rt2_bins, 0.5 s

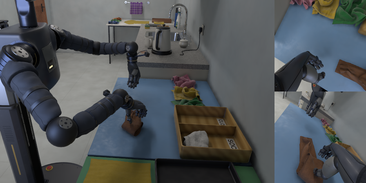R 514 -45 61, 6 14 -99, 60 79 15, 45, tips 15 17 124, 21 77 125, 4 77 126, -13 78 121, -28 79 110. L 501 209 127, -30 -61 -74, -45 -59 67, 14, tips 15 -32 124, 21 -61 125, 4 -62 125, -12 -62 121, -28 -64 109. Base. Camera 500 -1004 670, 2 90 -43, 100 -2 2

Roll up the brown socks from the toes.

0 115 107 120 128 127 117 134 128 128 128 128 128 128 128 128 128 128 128 128 128 128 128 128 128 128 128 128 128 219 128 128 128 128 128 128 128 128 128 128 128 128 128 128 128 128 128 128
